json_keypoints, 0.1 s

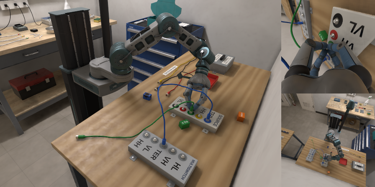R 623 47 59, 20 -72 -66, 58 63 -52, 5, tips 0 -15 155, 8 0 157, 0 9 157, -15 0 155. Base. Camera 816 -607 583, -49 65 -58, 79 62 2
{"arm": {"points": [598.7, 134.0, 138.6, 615.3, 39.2, 65.8, 629.9, 55.1, 52.8], "thumb": [0.0, -15.4, 154.8], "index": [8.1, 0.0, 157.1], "middle": [0.0, 8.8, 157.3], "ring": [-15.1, 0.0, 154.8]}, "base": [0.0, 0.0, 0.000]}

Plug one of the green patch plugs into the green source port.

{"arm": {"points": [599.4, 133.3, 129.5, 617.5, 40.4, 55.0, 629.0, 53.1, 44.6], "thumb": [0.0, 0.2, 146.4], "index": [-20.4, 0.0, 135.1], "middle": [0.0, -20.6, 135.3], "ring": [9.3, 0.0, 139.4]}}
